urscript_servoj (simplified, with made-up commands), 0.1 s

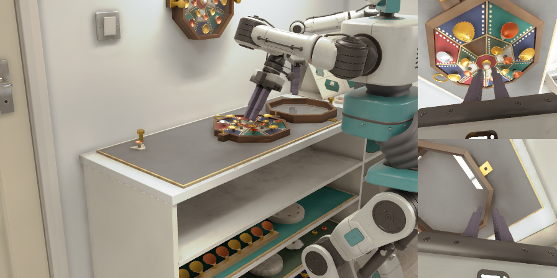R joints 103 35 -112 71 105 -79 -16, 569 -263 74, 0 0 -100, 75 -66 0, 27. L joints 100 10 -110 89 87 -99 -26, 474 131 63, 12 49 -87, -97 23 0, 21. Torso joints 257. Base. Camera -614 1419 550, 67 -67 -32, -71 -71 -1
right: servoj([1.7916, 0.6191, -1.9594, 1.2431, 1.8288, -1.3867, -0.2817])
right: rq_move(200)
left: servoj([1.7426, 0.1771, -1.9263, 1.5603, 1.5150, -1.7229, -0.4584])
left: rq_move(212)
set_torso([0.257])
set_base([0.000, 0.000, 0.0000])

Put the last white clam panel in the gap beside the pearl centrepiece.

left: servoj([1.7638, 0.1909, -1.9110, 1.5693, 1.5293, -1.7422, -0.4705])
set_base([0.000, 0.000, -0.0002])
